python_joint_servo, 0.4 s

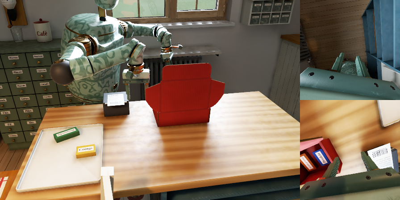R joints 100 76 -77 123 135 -122 164, 424 -350 117, 1 -1 -100, -97 -26 -1, 66. L joints 90 54 -80 128 108 -111 111, 456 213 47, 19 1 -98, 4 -100 0, 36. Torso joints 223. Base. Camera 750 -1261 593, -25 85 -45, 96 28 -2
right.servo_j([1.740, 1.328, -1.341, 2.147, 2.365, -2.123, 2.864])
right.gripper.move(0.066)
left.servo_j([1.564, 0.945, -1.400, 2.236, 1.887, -1.937, 1.934])
left.gripper.move(0.036)
torso.move(0.223)
base.move(0.000, 0.000, 0.000)

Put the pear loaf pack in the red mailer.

right.servo_j([1.705, 1.747, -1.337, 2.343, 2.352, -2.034, 2.897])
left.servo_j([1.565, 0.944, -1.401, 2.237, 1.887, -1.938, 1.936])
